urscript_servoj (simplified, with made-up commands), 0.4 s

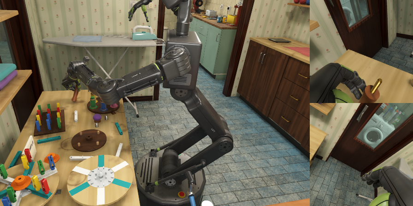R joints 45 111 3 114 114 -92 24, 287 -400 1207, 0 0 -100, 100 0 0, 96, tips 15 -12 123, 21 106 124, 4 106 125, -13 107 122, -28 104 102. L joints 67 22 -69 74 65 -54 37, 602 1 861, -14 -34 -93, -95 32 2, 19, tips 15 -30 124, 24 -64 125, 6 -62 125, -10 -43 56, -22 -41 51. Torso joints 372. Base. Camera 106 1141 1437, 2 -87 -49, -100 -6 5
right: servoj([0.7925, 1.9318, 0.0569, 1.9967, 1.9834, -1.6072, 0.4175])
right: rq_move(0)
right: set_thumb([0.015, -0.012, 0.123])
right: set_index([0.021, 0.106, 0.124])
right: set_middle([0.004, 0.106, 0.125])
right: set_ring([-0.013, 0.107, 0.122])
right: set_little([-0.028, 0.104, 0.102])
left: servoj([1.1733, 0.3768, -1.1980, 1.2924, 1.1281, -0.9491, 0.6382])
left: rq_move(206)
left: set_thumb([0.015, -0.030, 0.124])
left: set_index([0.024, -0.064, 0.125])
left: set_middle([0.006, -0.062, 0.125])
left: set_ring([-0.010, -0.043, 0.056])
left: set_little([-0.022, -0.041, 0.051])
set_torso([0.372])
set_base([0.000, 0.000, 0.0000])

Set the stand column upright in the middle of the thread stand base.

left: servoj([1.0730, 0.4032, -1.0443, 1.2036, 1.4278, -0.8701, 0.4320])
left: rq_move(247)
left: set_thumb([0.018, -0.046, 0.119])
left: set_index([0.022, -0.053, 0.122])
left: set_middle([0.006, -0.056, 0.123])
left: set_little([-0.021, -0.041, 0.051])
set_base([0.000, 0.000, 0.0002])
